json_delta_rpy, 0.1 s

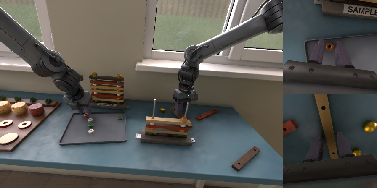R 440 -91 29, 0 0 -100, -37 93 0, 36. L 380 368 36, 44 -4 -90, -9 -100 0, 30. Base. Camera -188 110 429, 89 0 -45, 4 -100 6

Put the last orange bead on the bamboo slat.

{"left": {"position": {"x": 0.0, "y": -0.8, "z": -4.3}}}
